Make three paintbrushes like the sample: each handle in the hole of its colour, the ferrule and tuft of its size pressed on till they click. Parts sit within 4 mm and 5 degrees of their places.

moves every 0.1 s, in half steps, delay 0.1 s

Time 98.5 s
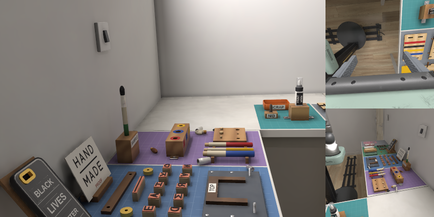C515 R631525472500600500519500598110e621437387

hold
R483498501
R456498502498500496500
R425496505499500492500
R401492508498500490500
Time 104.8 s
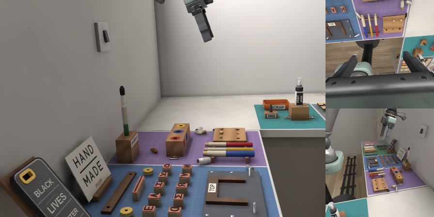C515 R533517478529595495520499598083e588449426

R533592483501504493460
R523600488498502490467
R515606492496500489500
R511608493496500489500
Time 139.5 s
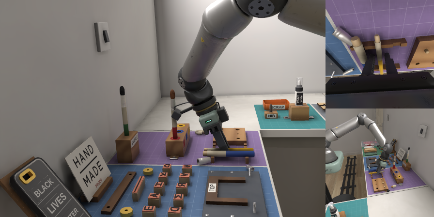C515 R539595464537593492520500598023e544492397

R500500500500500500477
R500500500
hold
hold
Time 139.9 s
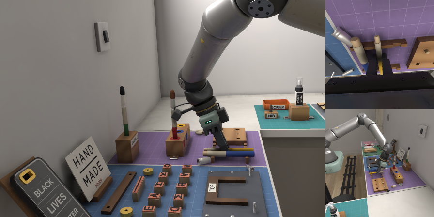C515 R539595464537593492520500598010e544492397

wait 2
R500496500
R499488502500498503500e507484504
R496462505502496507500e518462500
R493434512503492515500
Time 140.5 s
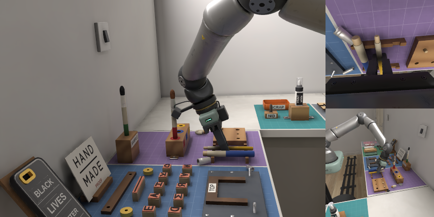C515 R538591465535594493519500598010e546488397

R481422526505484531500
R471422538505478544500
R466426547504474551500
R462432552503472552500
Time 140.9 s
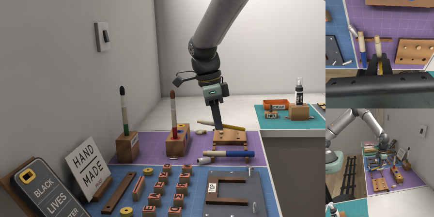C515 R533574472505600500503500600010e558469400

R459442552499470551500
R459448552495470553500
R461452553492470553500
R460458550490470552500
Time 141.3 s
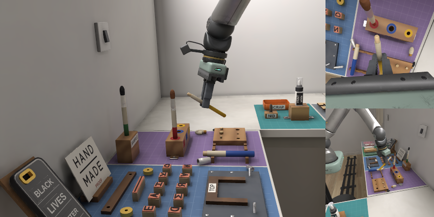C515 R524562484467594494480500598010e572458417

R459466549486468551500
R460472547483468551500
R461480546479468550500
R461490540476468548500
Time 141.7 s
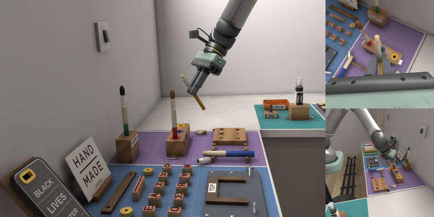C515 R515556494439574472457499591010e575463439

R463504537471470546500
R467516533471472544500
R477536525473476535500
R484552516479482524500
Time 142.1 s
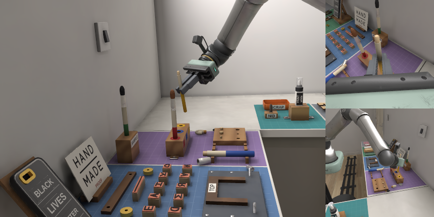C515 R508559502429545446439499580010e574483462

R492546506488492514500
R497530500496498505500
R498514499
hold
